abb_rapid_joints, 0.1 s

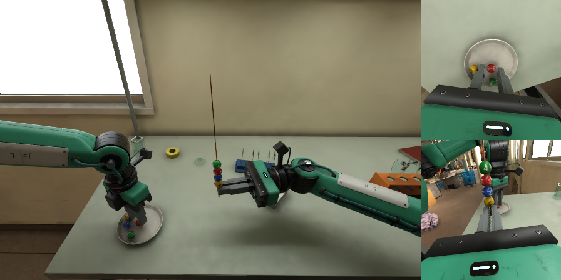R joints 62 50 -74 115 -25 39 -86, 472 -25 129, -18 98 -4, 98 18 4, 4. L joints 118 47 -125 124 -76 66 36, 455 197 33, -7 -7 -100, -52 -85 10, 28. Torso joints 512. Base. Head 1 35. Camera 143 1 501, 82 1 -57, 1 -100 0
T_ROB_R: MoveAbsJ [62.2,50.2,-73.5,114.6,-24.6,39.0,-85.7], vmax, fine, tool0;
T_ROB_R: g_MoveTo 4.4;
T_ROB_L: MoveAbsJ [117.6,46.7,-124.6,124.0,-76.1,66.1,36.3], vmax, fine, tool0;
T_ROB_L: g_MoveTo 28.0;
Set_torso [512.3];
Set_base [0.0,0.0,0.0];
Set_head [0.5,34.6];

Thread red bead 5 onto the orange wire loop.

T_ROB_R: g_MoveTo 0.0;
T_ROB_L: MoveAbsJ [116.2,46.4,-124.9,124.1,-77.8,65.2,37.1], vmax, fine, tool0;
Set_base [0.0,0.2,0.0];
Set_head [0.7,34.7];
